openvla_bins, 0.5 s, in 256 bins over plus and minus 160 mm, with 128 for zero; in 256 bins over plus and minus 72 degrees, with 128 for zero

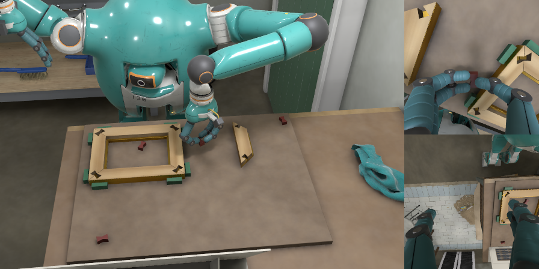R -470 -189 1201, 0 73 68, 100 -6 7, 126, tips 0 -75 146, 12 74 147, -12 74 147. L -3 18 1287, -1 74 67, -83 37 -42, 7, tips 0 14 130, 12 -11 131, -12 -9 131. Base. Camera 950, 0 -73 -68

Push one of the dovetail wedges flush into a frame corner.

128 128 128 128 128 128 255 128 128 128 128 128 128 128 128 128 78 95 172 128 112 115 0 128 128 128 128 128 128 128 128 128 128 128 128
